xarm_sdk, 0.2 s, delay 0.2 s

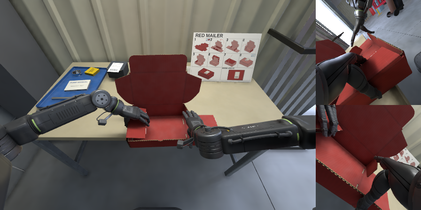R 436 -128 846, 21 1 -98, 98 4 21, 81, tips 12 -31 89, 22 119 84, 3 126 89, -15 122 82, -26 104 71. L 471 95 837, 0 -14 -99, -3 99 -14, 81, tips 13 7 103, 18 -90 104, 3 -88 105, -11 -90 102, -23 -85 87. Base. Head 0 47. Camera 133 0 1337, 68 0 -73, 0 -100 0
right.set_servo_cartesian([435.8, -127.8, 846.4, 167.7, -0.2, 92.1])
right.set_gripper_position(850)
right.move_thumb(12.3, -31.3, 88.9)
right.move_index(22.3, 118.9, 83.7)
right.move_middle(3.1, 125.5, 89.1)
right.move_ring(-14.7, 121.6, 81.5)
right.move_little(-25.6, 104.5, 70.7)
left.set_servo_cartesian([470.8, 95.0, 836.5, -171.9, -0.1, -178.2])
left.set_gripper_position(850)
left.move_thumb(12.6, 6.9, 103.5)
left.move_index(18.1, -89.5, 103.9)
left.move_middle(3.2, -87.7, 104.6)
left.move_ring(-10.9, -89.6, 102.0)
left.move_little(-22.9, -85.0, 87.4)
base.move(0.0, 0.0, 0.0)
head.move(0.1, 47.1)

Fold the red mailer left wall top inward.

right.set_servo_cartesian([435.6, -128.0, 845.7, 167.7, -0.1, 92.1])
right.move_thumb(13.0, -31.3, 88.8)
right.move_index(22.3, 119.1, 84.0)
right.move_middle(3.2, 124.8, 89.2)
right.move_ring(-14.7, 121.7, 81.5)
right.move_little(-25.9, 105.2, 69.6)
left.set_servo_cartesian([470.8, 94.7, 835.8, -171.6, 0.1, -178.0])
left.set_gripper_position(599)
left.move_thumb(13.1, -14.3, 105.8)
left.move_index(17.0, -75.4, 107.9)
left.move_middle(3.2, -81.0, 106.0)
left.move_ring(-10.8, -80.4, 102.1)
left.move_little(-23.0, -80.5, 89.1)
base.move(0.2, 0.0, 0.0)
head.move(0.0, 47.1)
